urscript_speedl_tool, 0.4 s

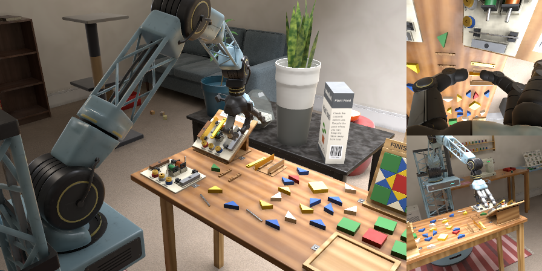R 129 617 1362, 8 99 8, 66 -11 75, 23, tips 0 -24 158, 30 125 157, 0 22 160, -30 124 157. Base. Camera 754, -1 41 91, 100 2 0

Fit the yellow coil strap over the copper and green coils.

speedl(in_tool([-0.054, 0.051, 0.031, -0.02, -0.03, 0.46]), a=5)
rq_move(217)
set_thumb([0.000, 0.000, 0.000])
set_index([0.000, 0.000, 0.000])
set_middle([0.000, 0.000, 0.000])
set_ring([0.000, 0.000, 0.000])
set_base([0.000, 0.000, 0.000])
